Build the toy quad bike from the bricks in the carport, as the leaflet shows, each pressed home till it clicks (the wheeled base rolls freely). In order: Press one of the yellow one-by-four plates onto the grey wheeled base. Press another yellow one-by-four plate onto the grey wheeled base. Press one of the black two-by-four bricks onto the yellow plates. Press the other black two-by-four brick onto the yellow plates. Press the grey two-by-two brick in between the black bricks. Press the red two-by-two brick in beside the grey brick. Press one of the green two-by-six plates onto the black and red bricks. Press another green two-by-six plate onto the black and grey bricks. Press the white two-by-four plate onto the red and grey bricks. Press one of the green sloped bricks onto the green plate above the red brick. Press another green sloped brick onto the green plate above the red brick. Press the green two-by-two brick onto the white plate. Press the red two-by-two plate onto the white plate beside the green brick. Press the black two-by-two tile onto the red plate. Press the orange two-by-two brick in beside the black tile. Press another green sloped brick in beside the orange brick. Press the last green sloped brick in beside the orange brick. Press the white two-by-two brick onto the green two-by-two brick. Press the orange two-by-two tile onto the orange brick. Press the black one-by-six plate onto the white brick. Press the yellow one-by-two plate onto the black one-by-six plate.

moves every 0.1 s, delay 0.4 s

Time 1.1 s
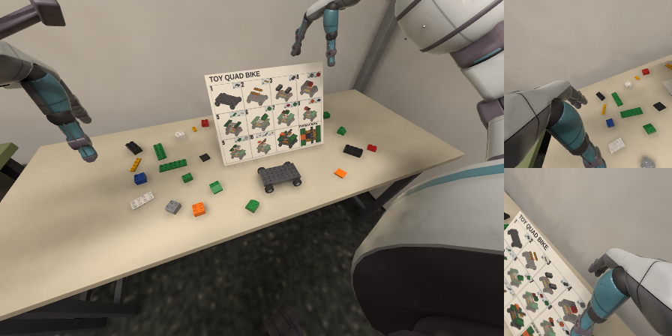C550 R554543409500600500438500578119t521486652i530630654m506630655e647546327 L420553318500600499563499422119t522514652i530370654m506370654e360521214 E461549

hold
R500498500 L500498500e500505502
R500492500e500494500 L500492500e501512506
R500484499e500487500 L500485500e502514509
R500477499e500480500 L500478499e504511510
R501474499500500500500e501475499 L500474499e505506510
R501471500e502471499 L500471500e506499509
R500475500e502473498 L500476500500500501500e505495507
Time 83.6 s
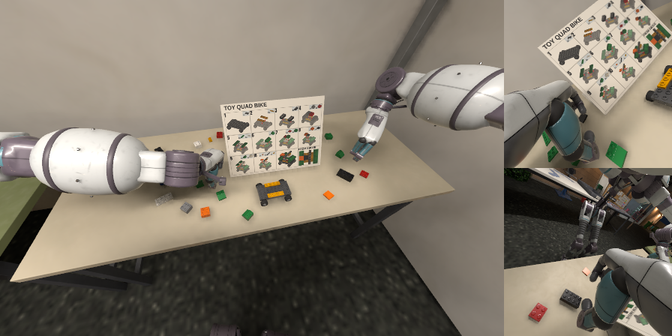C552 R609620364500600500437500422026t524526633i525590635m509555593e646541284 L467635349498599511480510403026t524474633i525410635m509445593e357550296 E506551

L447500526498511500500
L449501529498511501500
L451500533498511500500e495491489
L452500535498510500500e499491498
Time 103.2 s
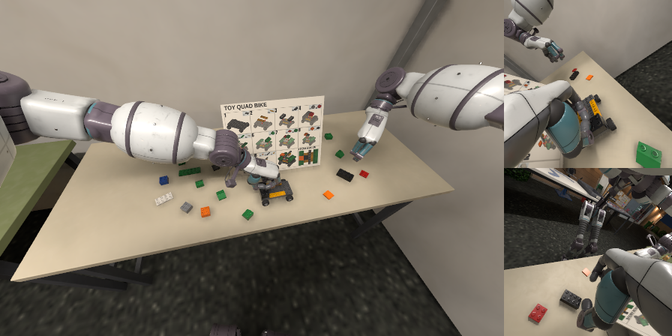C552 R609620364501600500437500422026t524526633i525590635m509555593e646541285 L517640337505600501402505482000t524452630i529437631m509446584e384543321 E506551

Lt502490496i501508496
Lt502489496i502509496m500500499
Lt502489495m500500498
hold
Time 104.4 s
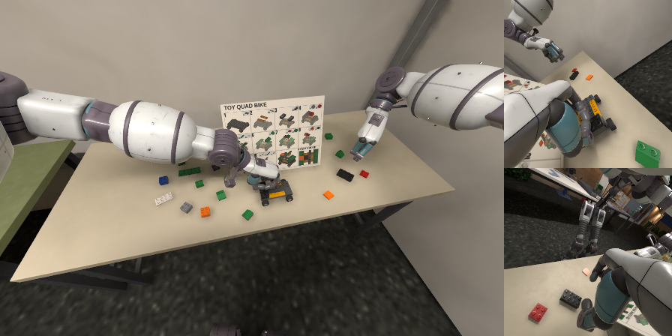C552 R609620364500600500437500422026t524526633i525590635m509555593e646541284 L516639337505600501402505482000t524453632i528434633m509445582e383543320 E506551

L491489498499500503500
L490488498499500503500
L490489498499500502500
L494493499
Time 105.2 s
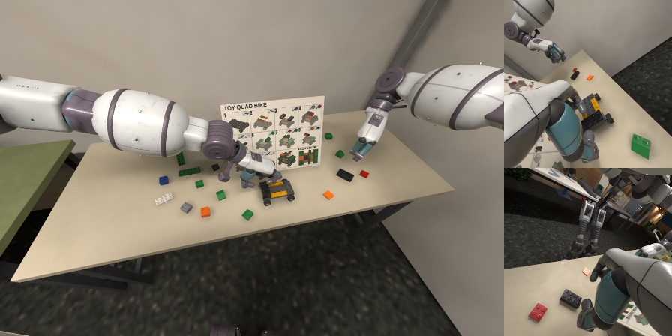C552 R609620364500600500437500422026t524526633i525590635m509555593e646541285 L511632336501600500402501482025t524473634i525410635m508446592e380536318 E506551

L516514503
L517517503
L511515503500500500500
L505513501
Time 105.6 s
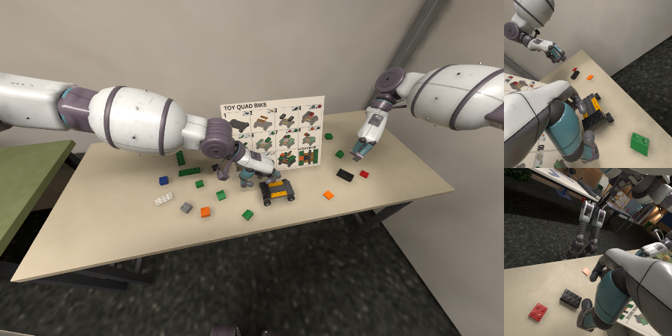C552 R608620364500600500437500422026t524526633i525590635m509555593e646541284 L510632336500600501402500482025t524473634i525410635m508446592e380535318 E506551

L501511500e503505502
L500510500
L500510500
L500507500
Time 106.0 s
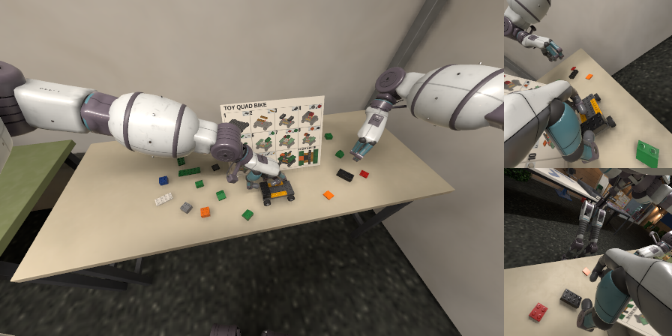C552 R608620364500600500437500422026t524526633i525590635m509555593e646541284 L516637337500600500402500482025t524473634i525410635m508446592e385540322 E506551

L500503500
hold
hold
Lt500496500i500504500
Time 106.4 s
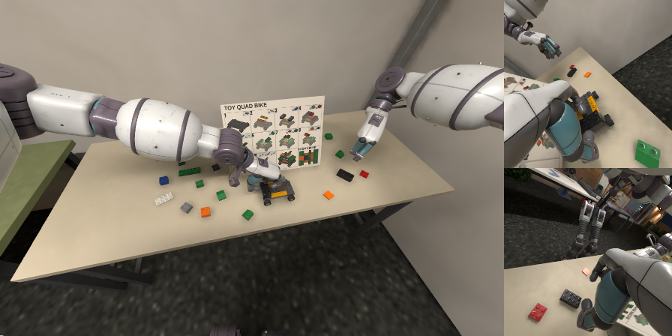C552 R609620364501600500437500422026t524526633i525590635m509555593e646541285 L517642337500600500402500482025t524473634i525410635m508446592e387542323 E506551

Lt500495500i500505500
Li500505500
Lt500497500i500505500
Li500505500
Lt500498500i501505500
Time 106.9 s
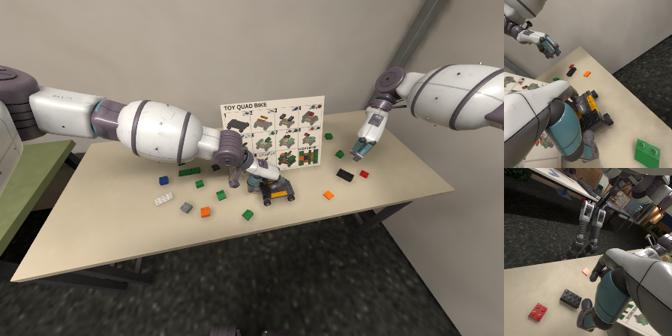C552 R609620364500600500437500422026t524526633i525590635m509555593e646541285 L517642337500600500402500482022t524472634i525412635m508446592e387542323 E506551

Lt500501500i500501500
Lt501497498i501504498m500500499
Lt501491496i501509496m501500496
Lt501487495i502512494
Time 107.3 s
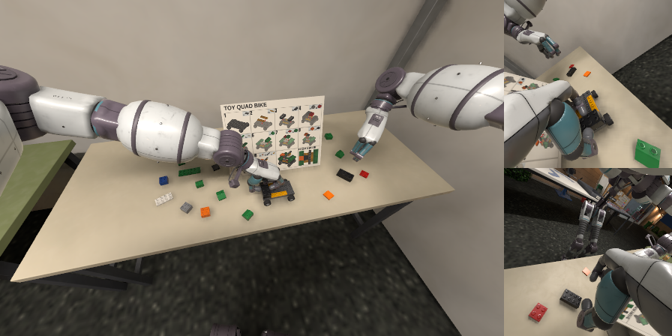C552 R609620364500600500437500422026t524526633i525590635m509554593e646541285 L517642337500600500402500482015t524468634i526418636m508446592e387542323 E506551

Lm500500496
Lt501487496i502514495m500500496
Lm500500496
Lt501487495m500500496
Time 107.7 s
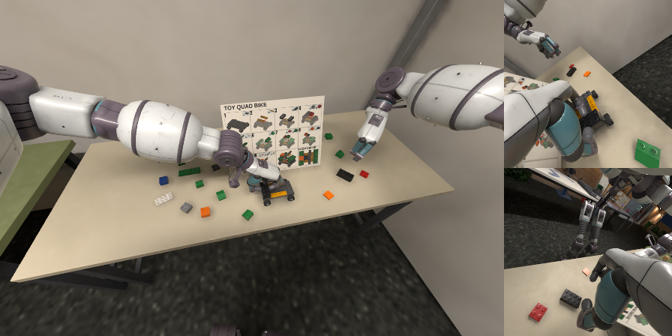C552 R609620364500600500437500422026t524526633i525590635m509555593e646541285 L516642337500600500402500482013t524467633i526420635m509446590e387542323 E506551

Lm500500496
hold
Lm500500497
hold
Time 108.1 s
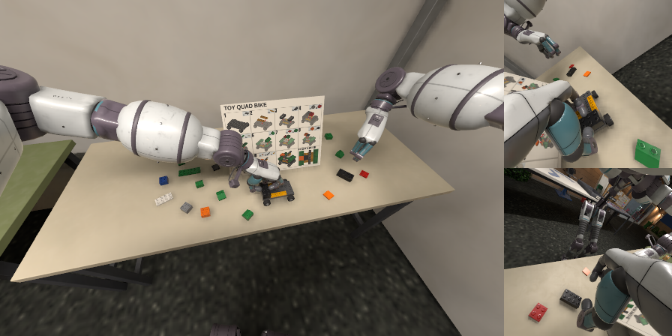C552 R609620364500600500437500422026t524526633i525590635m509555593e646541285 L517642337500600500402500482013t524466633i526420636m509446585e387542323 E506551

Lm500499498
hold
hold
L500499500
L500497500
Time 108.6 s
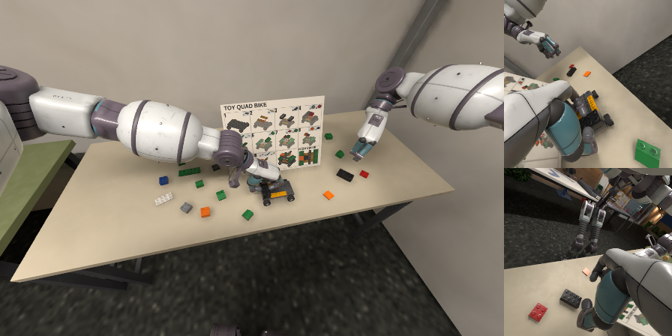C552 R609620364500600500437500422026t524526633i525590635m509555593e646541285 L517642337500600500402500482013t524466633i526420636m509446580e387542323 E506551

L500496500
L500497500
L500497500
L500497500
hold
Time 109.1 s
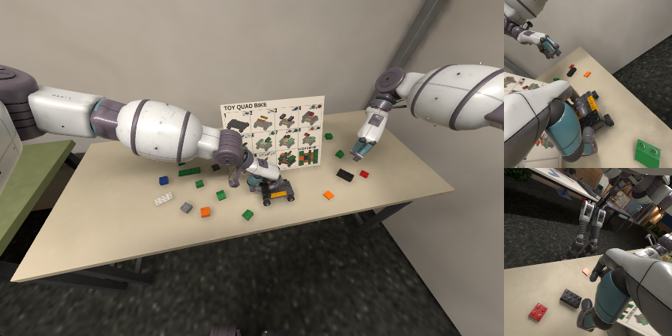C552 R609620364500600500437500422026t524526633i525590635m509555593e646541285 L517642337500600500402500482013t524466633i526420636m509445579e387542323 E506551

hold
hold
L499499498504500500500
L499499496509501499500
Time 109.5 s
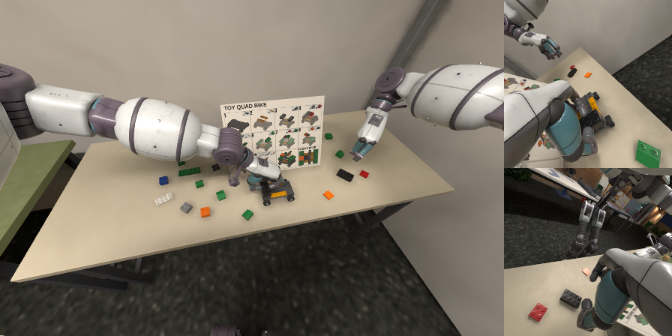C552 R609620364500600500437500422026t524526633i525590635m509555593e646541285 L517640337500600500402500482013t524466633i526420636m509445579e386541322 E506551

L499498495511501499500
L499498495511501499500
L500498497508500499500
L500500499
L500500500
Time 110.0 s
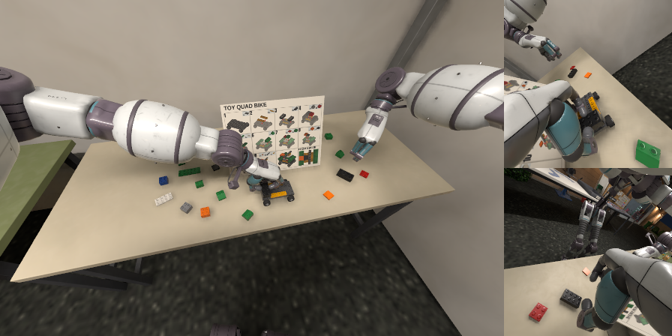C552 R608620364500600500437500422026t524526633i525590635m509555593e646541284 L516640336500600506402501482013t524466633i526420636m509445579e385543321 E506551

hold
L500500500500501501500
L501503500498501503500e509491507
L502505500497500505500
